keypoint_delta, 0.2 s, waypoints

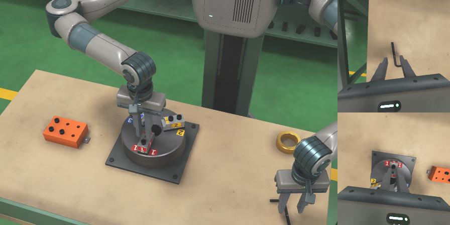R -82 988 804, 0 100 0, -95 0 30, 19. L 343 1092 607, 0 100 0, -100 0 -2, 44. Base. Camera 1137, -1 75 67, 100 1 0

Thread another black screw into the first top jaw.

R467487510503500500495500503 L500500500500501499500500499 B500500500
